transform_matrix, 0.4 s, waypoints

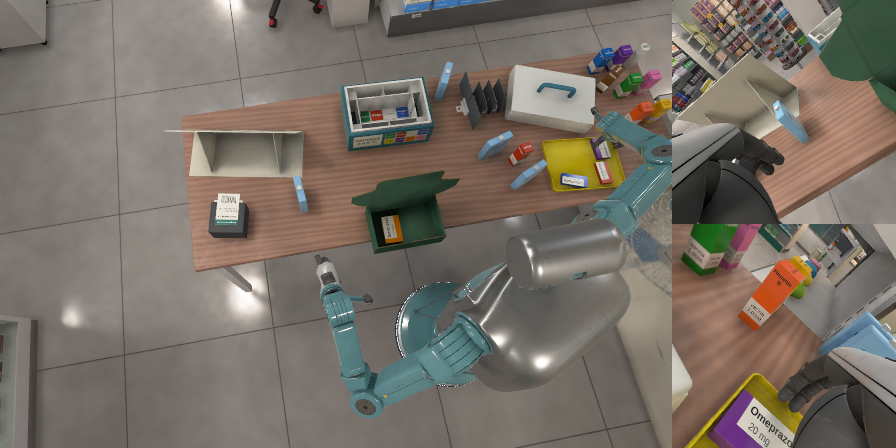R 222 -773 823, 0 0 -100, -49 -87 0, 64, tips 15 7 124, 21 87 125, 4 86 125. L 418 361 981, 8 -3 -100, -96 26 -8, 96, tips 15 12 123, 21 -106 124, 4 -106 125. Base. Camera 221 487 2278, 23 -18 -96, -60 -80 0
right matrix: 0.869 -0.494 -0.003 0.222 -0.494 -0.869 0.004 -0.773 -0.005 -0.002 -1.000 0.823; gripper: 0.064; thumb: 0.015 0.007 0.124; index: 0.021 0.087 0.125; middle: 0.004 0.086 0.125
left matrix: -0.261 -0.962 0.076 0.418 -0.965 0.260 -0.028 0.361 0.007 -0.080 -0.997 0.981; gripper: 0.096; thumb: 0.015 0.012 0.123; index: 0.021 -0.106 0.124; middle: 0.004 -0.106 0.125
base: 0.000 0.000 0.000

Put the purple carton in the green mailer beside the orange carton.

right matrix: 0.869 -0.495 -0.002 0.222 -0.495 -0.869 0.002 -0.773 -0.003 -0.001 -1.000 0.805; thumb: 0.015 0.006 0.124
left index: 0.021 -0.105 0.124
